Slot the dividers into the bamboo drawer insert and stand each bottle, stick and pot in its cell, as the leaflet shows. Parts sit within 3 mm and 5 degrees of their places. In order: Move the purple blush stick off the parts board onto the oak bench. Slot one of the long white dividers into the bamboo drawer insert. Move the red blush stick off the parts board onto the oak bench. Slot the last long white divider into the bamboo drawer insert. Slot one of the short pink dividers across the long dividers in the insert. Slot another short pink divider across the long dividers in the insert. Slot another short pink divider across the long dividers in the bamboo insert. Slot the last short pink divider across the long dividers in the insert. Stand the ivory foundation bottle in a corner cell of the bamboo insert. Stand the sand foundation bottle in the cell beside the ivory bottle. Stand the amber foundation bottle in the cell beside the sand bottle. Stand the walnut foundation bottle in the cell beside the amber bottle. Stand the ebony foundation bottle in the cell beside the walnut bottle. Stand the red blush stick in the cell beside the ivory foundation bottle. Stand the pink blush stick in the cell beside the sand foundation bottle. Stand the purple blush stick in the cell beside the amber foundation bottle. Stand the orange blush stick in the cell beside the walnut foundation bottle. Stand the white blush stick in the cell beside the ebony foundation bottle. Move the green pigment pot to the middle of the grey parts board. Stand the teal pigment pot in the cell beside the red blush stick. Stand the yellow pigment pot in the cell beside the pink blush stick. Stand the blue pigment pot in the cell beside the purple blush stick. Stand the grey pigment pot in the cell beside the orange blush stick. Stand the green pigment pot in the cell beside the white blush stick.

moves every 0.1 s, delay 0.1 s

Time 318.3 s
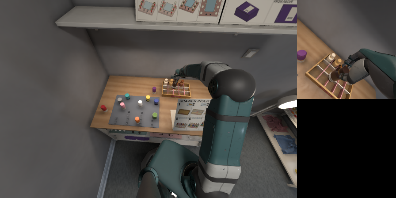C558 R558656396500600499507501600018t515530624i524563625m506563625e554554293 E535558

R549496527501507500500
R549496527501507499500
R549497527501507500500t500516495
R548503527500506500500
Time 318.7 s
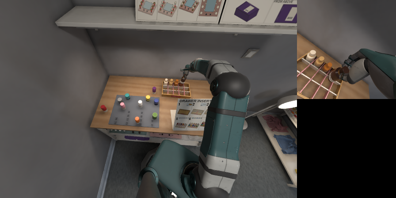C558 R578655408500600500518500598018t515530624i524563625m506563625e562563300 E535558

R545513525500505500500
R535528519501504500500
R521541511501503500500
R510542505
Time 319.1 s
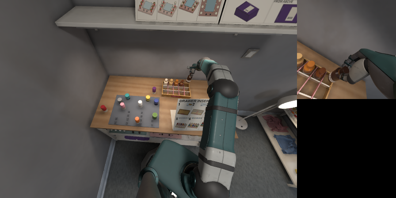C558 R595664418500600499526501597018t514530624i524563625m506563625e570579308 E535558

R503532501
R500519500
R500508499
R500503500
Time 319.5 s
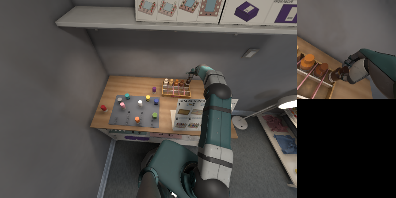C558 R596676418500600499526501596018t514530624i524563625m506563625e571588311 E535558

hold
hold
hold
R499507499501500499500
